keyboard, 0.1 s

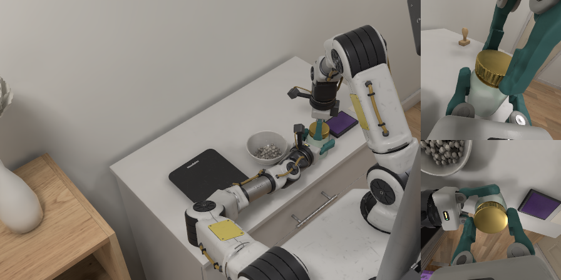R 244 1010 1041, 0 100 0, 26 0 97, 54. L 244 1053 1041, 58 16 80, 81 0 -58, 68. Camera 1113, -4 71 71, 100 6 0

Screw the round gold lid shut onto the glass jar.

R> e4 x9 L> x13
